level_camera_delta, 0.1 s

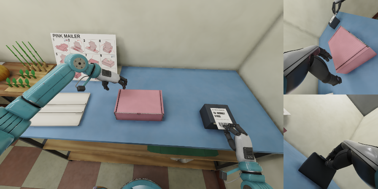R 380 494 217, 6 47 88, 3 -88 47, 0, tips 15 38 125, 21 53 126, 4 54 126. L -138 442 420, 1 97 26, -99 5 -13, 70, tips 15 -4 124, 21 -89 125, 4 -90 125. Base. Head 0 50. Camera 574, 0 76 64, 100 0 0

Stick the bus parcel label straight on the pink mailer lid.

R500501500500500500500t504531484i498479489m501489494 L500500500t500500500i500499500m500500500 E500500
